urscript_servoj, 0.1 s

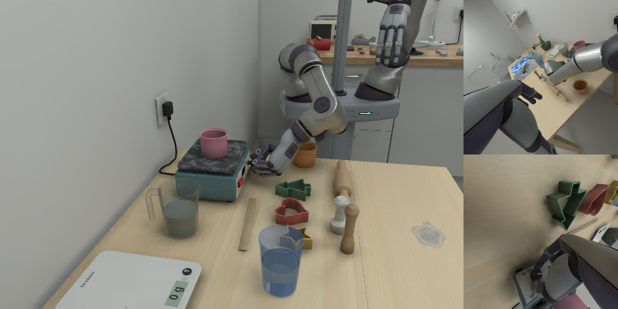R joints 0 74 50 -74 78 9, 641 -411 48, -53 -78 -34, 75 -23 -62, 2, tips 16 31 136, 24 66 138, 6 32 84, -11 27 74. L joints -42 19 110 -43 35 44, 464 -10 302, 0 0 -100, -91 42 0, 106, tips 17 12 136, 28 -115 137, 6 -116 138, -18 -116 134. Camera 1600 -467 514, -91 0 -42, 1 100 -2
servoj([-0.0050, 1.2907, 0.8720, -1.2888, 1.3562, 0.1503]) # right
rq_move(251) # right
set_thumb([0.016, 0.031, 0.136]) # right
set_index([0.024, 0.066, 0.138]) # right
set_middle([0.006, 0.032, 0.084]) # right
set_ring([-0.011, 0.027, 0.074]) # right
servoj([-0.7370, 0.3257, 1.9195, -0.7590, 0.6112, 0.7720]) # left
rq_move(0) # left
set_thumb([0.017, 0.012, 0.136]) # left
set_index([0.028, -0.115, 0.137]) # left
set_middle([0.006, -0.116, 0.138]) # left
set_ring([-0.018, -0.116, 0.134]) # left

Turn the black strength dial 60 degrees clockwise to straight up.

servoj([-0.0030, 1.2181, 1.0342, -1.3517, 1.2961, 0.3242]) # right
rq_move(255) # right
set_thumb([0.019, 0.050, 0.130]) # right
set_index([0.022, 0.045, 0.129]) # right
set_middle([0.005, 0.032, 0.080]) # right
set_ring([-0.011, 0.027, 0.072]) # right
